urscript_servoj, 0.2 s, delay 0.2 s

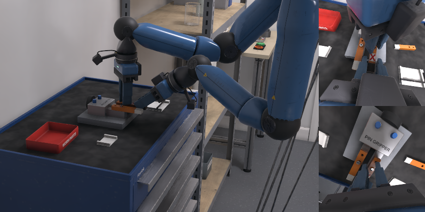R joints -26 36 71 0 -107 167, 577 32 69, 0 0 -100, 63 -77 0, 21. L joints -34 -4 112 -29 -64 36, 524 32 64, 79 -1 -62, -1 -100 0, 26. Torso joints 802. Base. Camera 19 1482 639, 28 -89 -35, -95 -31 4
servoj([-0.4609, 0.6256, 1.2464, 0.0028, -1.8750, 2.9177]) # right
rq_move(199) # right
servoj([-0.5938, -0.0734, 1.9494, -0.5052, -1.1134, 0.6293]) # left
rq_move(184) # left
set_torso([0.802])
set_base([0.000, 0.000, 0.0000])

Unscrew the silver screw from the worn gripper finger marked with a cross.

servoj([-0.4602, 0.6223, 1.2515, 0.0020, -1.8772, 2.6776]) # right
rq_move(255) # right
servoj([-0.5965, -0.0738, 1.9493, -0.5072, -1.1140, 0.6323]) # left
rq_move(254) # left
